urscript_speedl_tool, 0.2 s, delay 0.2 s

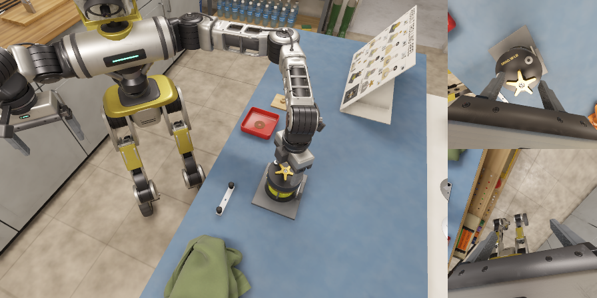R -408 484 397, 0 100 0, -93 0 -36, 110. L 167 657 422, 0 100 0, 39 0 -92, 70. Base. Camera 793, -2 79 61, 100 2 0

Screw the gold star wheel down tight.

speedl(in_tool([0.000, 0.000, 0.000, 0.00, 0.00, 0.00]), a=5) # right
rq_move(0) # right
speedl(in_tool([0.000, 0.002, 0.001, 0.01, 0.00, -0.11]), a=5) # left
rq_move(93) # left
set_base([0.000, 0.000, 0.00])
